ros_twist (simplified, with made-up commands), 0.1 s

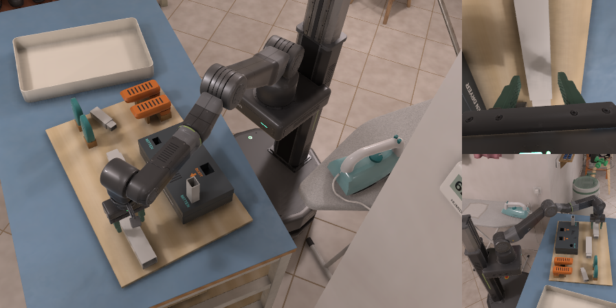R 808 126 74, 0 0 -100, 98 -22 0, 58. Base. Camera 1113 742 1278, -45 -40 -80, -72 69 6

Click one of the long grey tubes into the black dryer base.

twist: {linear: {x: -0.001, y: 0.005, z: -0.099}, angular: {x: 0.00, y: 0.00, z: 0.00}}
gripper: {position: 0.058}
cmd_vel: {linear: {x: 0.000, y: 0.000}, angular: {z: 0.00}}
